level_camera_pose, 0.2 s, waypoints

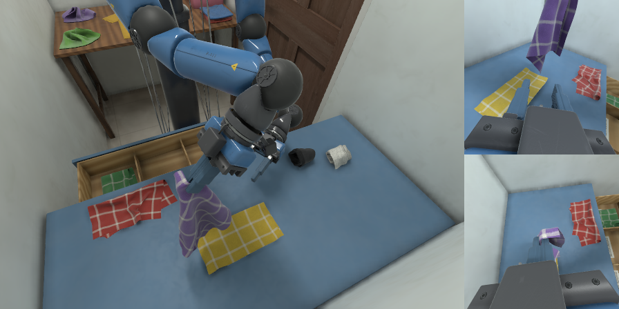R -61 366 209, -60 71 -37, -51 2 86, 2. L 57 540 350, -60 27 -75, -78 0 62, 41. Base. Camera 1444, 2 79 61, 100 -2 0
R485591302440571463449502586002 L514635338440527425422500562041 B500500500

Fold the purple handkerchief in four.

R485591302441571462453508588005
